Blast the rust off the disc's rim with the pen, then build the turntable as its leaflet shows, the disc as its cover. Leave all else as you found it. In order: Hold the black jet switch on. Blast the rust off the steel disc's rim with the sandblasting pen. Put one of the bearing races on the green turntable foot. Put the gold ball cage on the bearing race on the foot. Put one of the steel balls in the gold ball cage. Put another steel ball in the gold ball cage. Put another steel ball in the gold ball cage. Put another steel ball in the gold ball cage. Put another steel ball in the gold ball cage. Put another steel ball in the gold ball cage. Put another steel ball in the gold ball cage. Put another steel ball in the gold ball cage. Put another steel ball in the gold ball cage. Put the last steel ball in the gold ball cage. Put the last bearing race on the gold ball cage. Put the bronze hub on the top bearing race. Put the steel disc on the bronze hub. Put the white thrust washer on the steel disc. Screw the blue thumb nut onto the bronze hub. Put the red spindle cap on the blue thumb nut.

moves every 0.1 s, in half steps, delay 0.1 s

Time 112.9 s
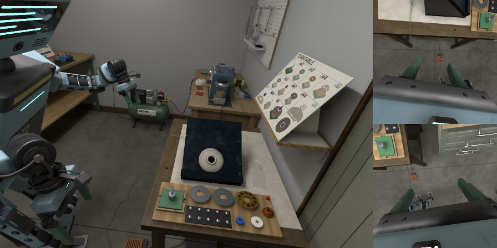C531 R442619329526597501506500400110e378577270 L440619495541591488472499404065e369613543

B499497500
hold
hold
hold
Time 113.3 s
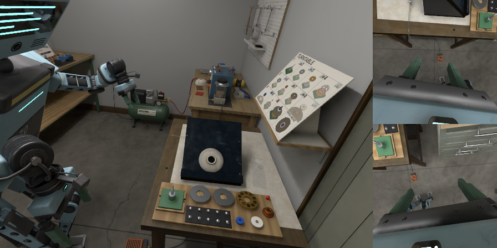C531 R442619327526597501506500400110e378577269 L440619494541591488472499404065e368613542

hold
hold
hold
B501498502
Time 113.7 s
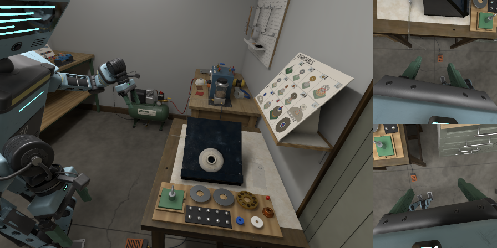C531 R442619327526597501506500400110e378577269 L440619494541591488472499404065e368613542

B504494506
B507490510
B509486514
B511482517
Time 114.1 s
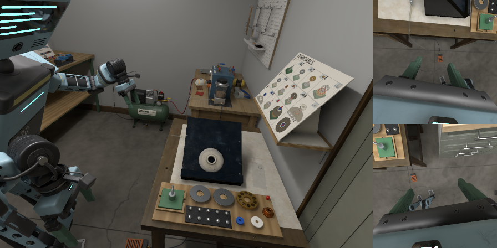C531 R446619327526597502508500400110e382577267 L440619494541590489474499403065e368613540

B513478521
B515475524
B518473527
B520470529
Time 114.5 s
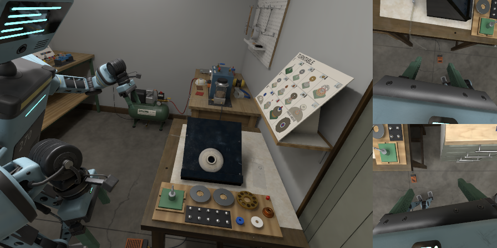C531 R458619327526597504515500401110e397577263 L442619492542590491481499402065e367613535

B521468532
B522466534
B523465535
B524463536
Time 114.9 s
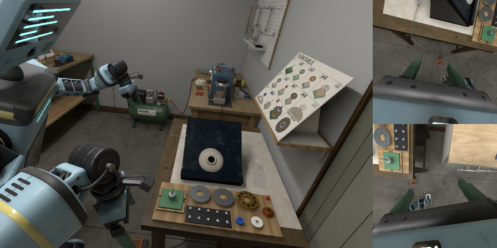C531 R477619327525597506524500403110e422577258 L444619490542590495490499400065e366613526

B525462537
B525462538
B525463538
B524463537
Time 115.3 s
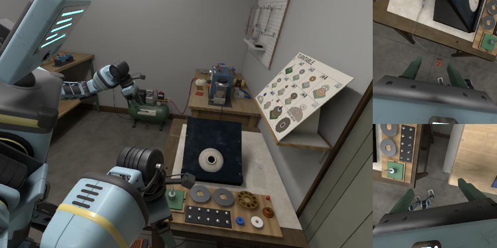C531 R499619330524597509535500406110e451577255 L448619489542591500502499400065e366613515

B523464536
B523465535
B522466533
B520468531
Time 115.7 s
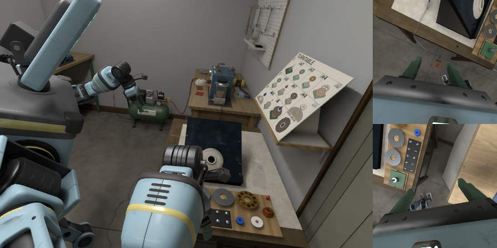C531 R517619335523597511544500410110e480577256 L451619488542591504511499401065e367613505

B518471528
B517474526
B515477523
B513481520
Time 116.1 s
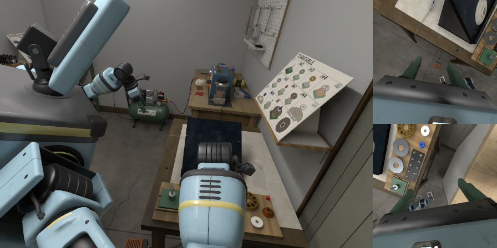C531 R534619341522597513552500415110e503577258 L454619487542591508521499402065e369613496

B510484516
B508488512
B505492508
B502495504
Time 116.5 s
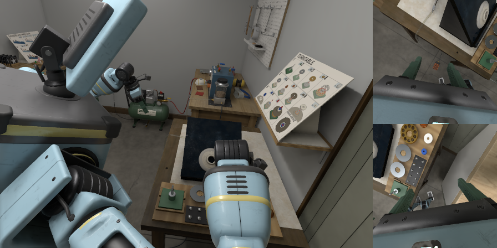C531 R542619344521597514556500417110e516577261 L456619486541591510525499403065e370613492

hold
hold
hold
hold
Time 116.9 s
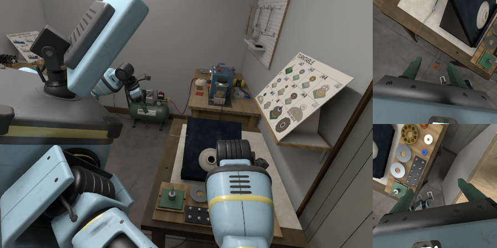C531 R543619344521597514556500417110e518577261 L456619486541591510525499403065e370613491

hold
hold
hold
hold
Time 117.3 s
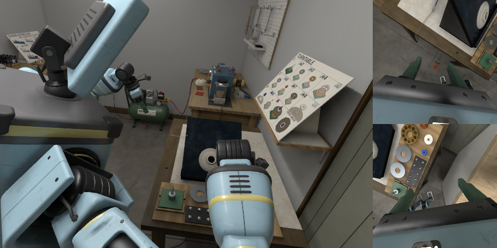C531 R543619344521597514556500417110e518577261 L456619486541591510525499403065e370613491

hold
R500498500 L500498500
Re502506501 Le505504503
Re502514501 L500498500e509510505
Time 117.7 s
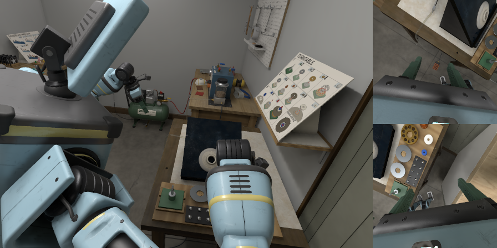C531 R543619344521597514556500417110e518577261 L456619486541591510525499403065e370612491

Re504520502 Le511514508
R500498500e504520502 Le513514509
Re504524505 Le516518508
Re506528505 L500496500e519518510
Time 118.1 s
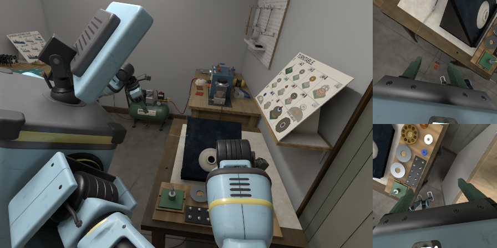C531 R543619344521597514556500417110e519580261 L456619486541591510525499403065e372615492

Re506530505 Le521520511
R502498501e507530508 Le523522512
Re509530509 Le526522511
Re509532509 Le526524511
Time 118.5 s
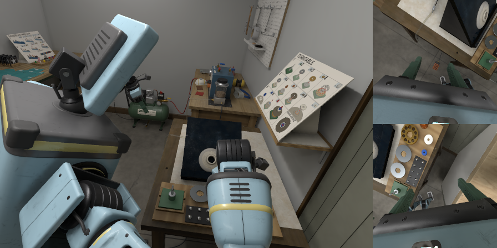C531 R543619344521597514556500417110e520587263 L456619486541591510525499403065e377620495

Re509530509 Le527522509
Re509528509 Le522516509
Re507526508 Le512506511
Re507524508 L502500501e504500514
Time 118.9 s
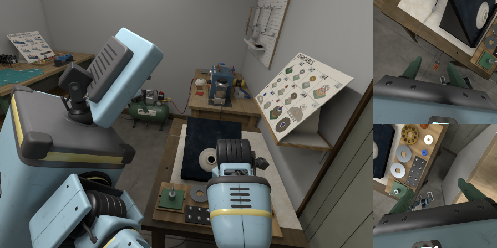C531 R543619344521597514556500417110e522593265 L456618486541590510525499403065e382624497

Re508524511 Le502498513
Re508524511 L500500500e503500511
Re508524511 Le502500510
Re508524511 Le503500508
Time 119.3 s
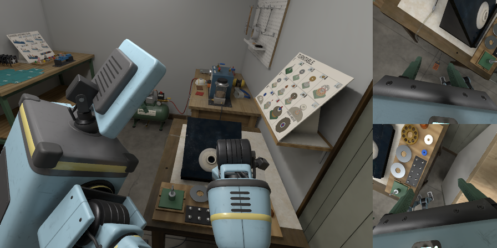C531 R543619344521597514556500417110e523598267 L456619486541591510525499403065e383624499

Re508522511 L500500500e503502506
Re506520510 Le503502506
Re507522513 Le505504507
Re510528515 Le508506506
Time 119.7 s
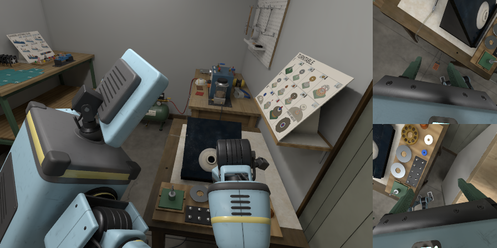C531 R543619344521597514556500417110e525603269 L456619486541591510525499403065e384624501

Re509524514 L500500500e507504504
R502502501e506516510 Le503502504
Re505512507 L500502500
R500502500
